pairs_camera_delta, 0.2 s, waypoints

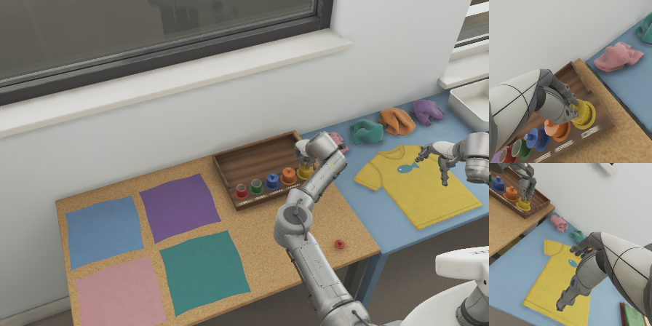R 628 26 1514, 1 69 73, -38 -67 64, 104, tips 9 -10 133, 25 112 135, 7 113 135, -11 113 131. L 235 2 1714, 2 68 73, 37 68 -64, 4, tips 17 -39 134, 26 -59 136, 6 -59 135, -11 -46 60. Base. Camera 1338, -2 -68 -73

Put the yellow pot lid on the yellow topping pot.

R: position x=+0 y=+0 z=-1 rotation rx=+0.1 ry=+0.0 rz=+0.0 | L: position x=+0 y=+1 z=+0 rotation rx=-0.1 ry=+0.0 rz=+0.0 grip=-4 thumb thumb_x=+0 thumb_y=-1 thumb_z=+0 index index_x=+0 index_y=+1 index_z=+0 middle middle_x=+0 middle_y=+1 middle_z=+0 ring ring_x=+0 ring_y=+0 ring_z=+0 | base forward=+0 left=+0 turn_left=+0.0
